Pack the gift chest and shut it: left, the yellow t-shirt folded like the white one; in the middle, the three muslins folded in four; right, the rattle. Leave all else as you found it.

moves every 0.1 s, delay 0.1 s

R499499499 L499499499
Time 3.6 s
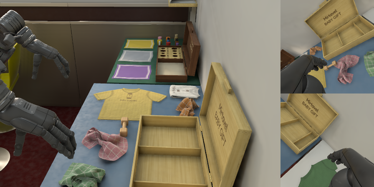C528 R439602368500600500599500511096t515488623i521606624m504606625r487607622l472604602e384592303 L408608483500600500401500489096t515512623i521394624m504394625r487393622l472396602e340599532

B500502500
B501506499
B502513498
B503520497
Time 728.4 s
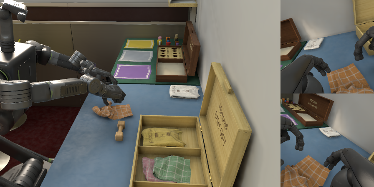C528 R460664534497592538589485542047t515516624i523578625m506578625r490540566l478539560e385608449 L449664565525591468406515471048t515485624i523422625m506422625r490460566l478461560e410665640

R498488491500505500500 L489488506e504489504
R498492494499503500500 L492492505e503490504
R499495497 L496496503e502494503
R499498499500501500500
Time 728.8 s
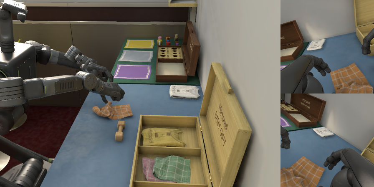C528 R459660531500592538592485536047t515516624i523578625m506578625r490540566l478539560e383606448 L445660567525592468406515471048t515485624i523422625m506422625r490460566l478461560e411662642

hold
hold
R498498499500501500500 L503501501501500501500t500497500i500503500m500502500
R497496497501503500500 L509503502502501502500t500495500i500505500m500504500
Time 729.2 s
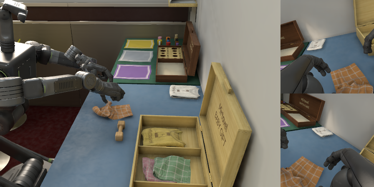C528 R459660530500592539592485535047t515516624i523578625m506578625r490540566l478539560e382605447 L445660567524592468405515471048t515485624i523422625m506422625r490460566l478461560e411661642

R496495493502506500500 L516506502503501503500i500505500m500504500
R495493490503508501500e489490495 L521509503503501504500t500496500i500504500m500504500
R493492489504510501500e488490495 L525512503504502505500t500496500i500502500m500501500
R492491488504512501500 L528513504505502505500t501486498i500506499m500506499r500500498l501499498
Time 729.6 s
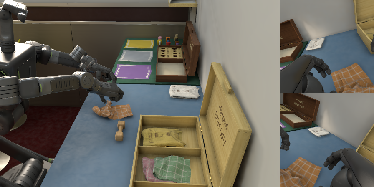C528 R458658527503591542595485526047t515516624i523578625m506578625r490540566l478539560e378602445 L452664568519594472404511473037t515479624i523428625m506427625r490460566l478461560e411661643

R492492487504512501500 L526514504504502504500t500498500i500501500m500501500r500500499l501500500
R493491487505512501500 L522513504503502503500t500503500i500499500r500500501
R492492488505512500500 L516513503502501502500r500500501l500500501
R492492488505512500500 L511512503501500501500
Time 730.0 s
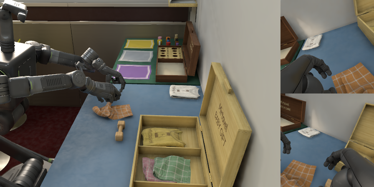C528 R456655522509588546598485510047t515516624i523578625m506578625r490540566l478539560e373601442 L462669570512596476403507476031t515475624i523430625m506429625r490460566l479461560e412660643

R493493489505512499500 L506511502
R493494490505512499500 L505511502
R493494491506512499500 L504511502
R493493491506512499500 L503511502
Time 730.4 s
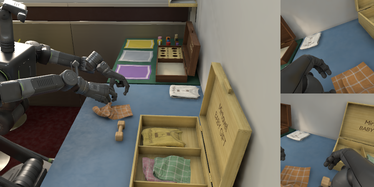C528 R453652517518585550598484492047t515516624i523578625m506578625r490540566l478539560e368604437 L466674570511597477403506477034t515478624i523429625m506428625r490460566l479461560e411662643

R493494491506512499500 L503510502
R493494492506511499500 L502509502
R494495493506510499500 L501508501
R494496495505508499500 L500506501e499500502
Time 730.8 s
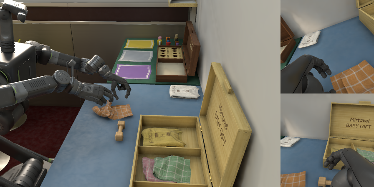C528 R451649513530579554595484471047t515516624i523578625m506578625r490540566l478539560e362609433 L467680571511597477403506477034t515478624i523429625m506428625r490460566l479461560e409665644

R495497497503506499500 L500504501
R497498499502504499500 L500502501
R499498500501502500500
hold
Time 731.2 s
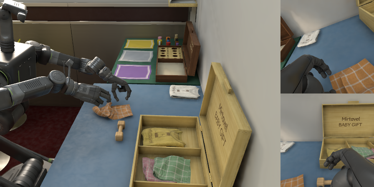C528 R450649511535576555592484464047t515516624i523578625m506578625r490540566l478539560e361610432 L468681571511597477403506477034t515478624i523429625m506428625r490460566l479461560e409665644

hold
hold
L499500500
L499502500
L499504499
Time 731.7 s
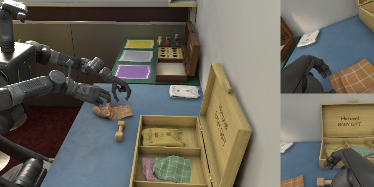C528 R450649511535576555592485463047t515516624i523578625m506578625r490540566l478539560e361610432 L468682571511597477403506477034t515478624i523429625m506428625r490460566l479461560e409665644

L500505498
L500507498
L500509498
L500509498
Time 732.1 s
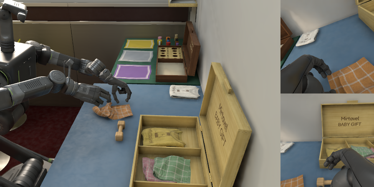C528 R450649511535576555592485463047t515516624i523578625m506578625r490540566l478539560e361610432 L468685570511597477403506477034t515478624i523429625m506428625r490460566l479461560e408667644

L501507498
L500504498
L500502499
hold
